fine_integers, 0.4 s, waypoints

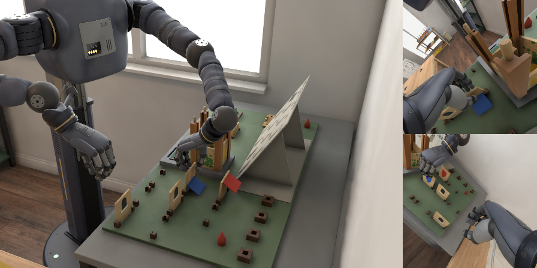R 481 -300 214, 0 0 -100, 86 50 0, 17, tips 15 31 125, 21 63 125, 4 62 126, -13 63 121, -28 65 109. L 520 13 93, -1 0 -100, 98 21 -1, 16, tips 15 -31 124, 21 -63 125, 4 -63 126, -13 -63 122, -27 -64 110. Base. Camera 1214 -785 784, -56 68 -48, 76 65 2
48053,-30009,21430,-15653,-27224,-51,1661,1489,3075,12483,2124,6274,12528,447,6199,12553,-1266,6309,12149,-2772,6468,10939,52046,1293,9284,-19655,-24431,92,1638,1506,-3118,12419,2108,-6261,12532,440,-6251,12550,-1267,-6293,12204,-2707,-6446,10952,0,0,0

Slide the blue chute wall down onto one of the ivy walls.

48056,-29997,21427,-15652,-27224,-51,1681,1475,3080,12485,2125,6321,12527,449,6205,12550,-1263,6226,12145,-2765,6474,10937,52083,1303,9320,-19652,-24443,79,415,1509,-3711,12422,2110,-5572,12543,441,-5419,12561,-1270,-5449,12113,-2714,-5594,10958,-1,0,0
